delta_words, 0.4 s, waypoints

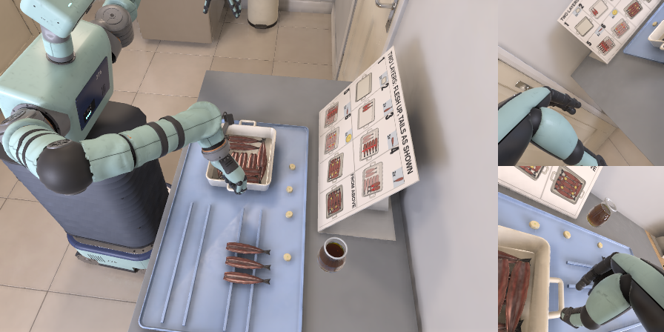R -43 758 490, -8 99 9, 67 13 -73, 18, tips 12 18 105, 13 60 105, 5 36 62. L -87 602 1016, 0 100 0, -98 0 20, 81, tips 13 10 103, 18 -89 104, 3 -90 105. Base. Camera 827, 0 81 59, 100 0 0

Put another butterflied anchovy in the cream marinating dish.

R right 11 down 3 near 94 tipnear 4 cw 25 tipright 1 open 1t500500500i500500500m500500499 L right 0 B500500500
